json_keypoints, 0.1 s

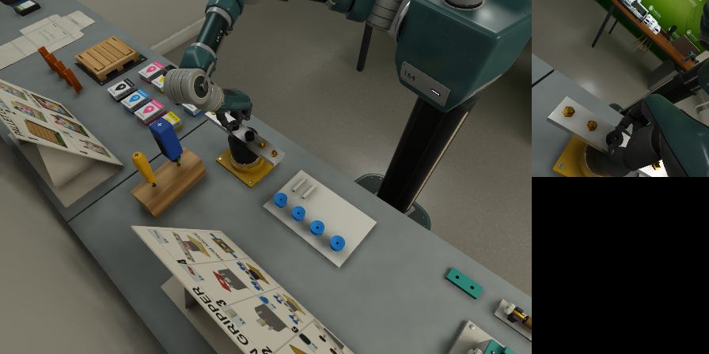R 492 -233 147, 0 0 -100, -98 -20 0, 9, tips 15 29 124, 15 63 126, 6 45 64, -10 42 57, -22 41 51. Base. Camera 731 334 765, -28 -50 -82, -83 56 -6
{"arm": {"points": [491.8, -232.8, 267.4, 506.4, -229.8, 147.4, 477.5, -235.5, 147.4], "thumb": [15.1, 29.2, 124.5], "index": [15.2, 62.5, 125.7], "middle": [6.4, 44.8, 63.7], "ring": [-10.4, 41.5, 56.8], "little": [-21.8, 41.1, 51.1]}, "base": [0.0, 0.0, 0.000]}

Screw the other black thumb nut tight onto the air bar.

{"arm": {"points": [492.6, -232.7, 267.7, 502.2, -235.6, 147.7, 483.2, -229.3, 147.7], "thumb": [16.6, 43.0, 120.8], "index": [17.4, 47.5, 121.0], "middle": [6.3, 44.8, 63.6], "ring": [-10.6, 41.7, 56.8], "little": [-21.8, 42.0, 50.3]}}
